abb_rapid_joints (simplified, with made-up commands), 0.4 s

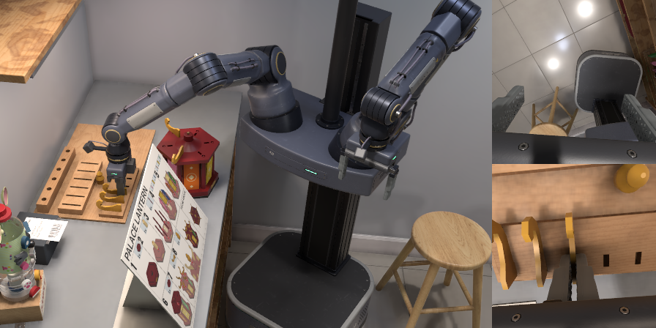R joints -11 72 -66 84 57 51 0, 502 -389 37, 0 0 -100, -86 -51 0, 5. L joints 2 -1 0 114 -22 67 7, 344 284 310, 0 0 -100, 0 -100 0, 110. Torso joints 585. Base. Camera 1508 696 1292, -66 -43 -62, -58 82 5
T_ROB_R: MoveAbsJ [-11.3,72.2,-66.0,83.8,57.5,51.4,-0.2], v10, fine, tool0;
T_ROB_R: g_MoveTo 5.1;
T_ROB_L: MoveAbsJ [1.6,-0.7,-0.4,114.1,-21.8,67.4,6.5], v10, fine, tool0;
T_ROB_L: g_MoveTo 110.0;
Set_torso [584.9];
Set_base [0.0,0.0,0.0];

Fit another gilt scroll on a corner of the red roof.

T_ROB_R: MoveAbsJ [-14.5,67.9,-69.2,85.2,54.0,55.3,0.8], v150, fine, tool0;
T_ROB_R: g_MoveTo 0.1;
